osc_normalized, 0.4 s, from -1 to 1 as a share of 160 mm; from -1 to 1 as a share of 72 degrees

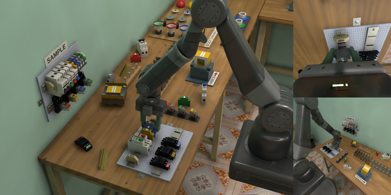R 498 52 44, 0 10 -99, -100 2 0, 51. Base. Camera 62 1037 1058, 32 -71 -63, -92 -39 -3

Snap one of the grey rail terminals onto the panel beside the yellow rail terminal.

[-0.009, -0.003, -0.120, 0.000, 0.000, 0.000, 0.26, 0.000, 0.000, 0.000]
